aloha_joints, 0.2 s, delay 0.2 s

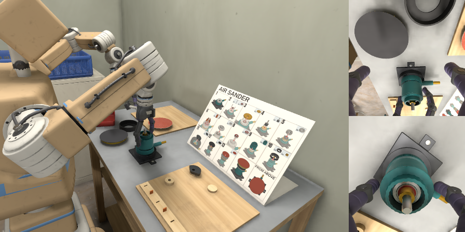R joints 123 -6 -109 83 -72 32 146, 390 -36 78, -1 1 -100, 84 54 0, 76, tips 0 -47 146, 0 46 146. L joints 125 36 -100 109 -68 31 -9, 381 156 137, 0 -34 -94, 100 -1 0, 106, tips 0 61 146, 0 -61 147. Torso joints 368. Base. Camera 39 -721 524, 53 74 -41, 83 -56 5
[2.181, 0.631, -1.747, 1.911, -1.188, 0.539, -0.152, 0.84, 0.000, 0.061, 0.146, 0.000, -0.061, 0.147, 2.150, -0.097, -1.897, 1.447, -1.251, 0.551, 2.554, 0.61, 0.000, -0.047, 0.146, 0.000, 0.046, 0.146, 0.368, 0.000, 0.000, 0.000]

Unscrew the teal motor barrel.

[2.181, 0.631, -1.746, 1.911, -1.188, 0.539, -0.152, 0.84, 0.000, 0.062, 0.146, 0.000, -0.061, 0.147, 2.129, -0.096, -1.867, 1.432, -1.291, 0.532, 2.705, 0.52, 0.000, -0.042, 0.146, 0.000, 0.041, 0.146, 0.368, 0.000, 0.000, 0.000]
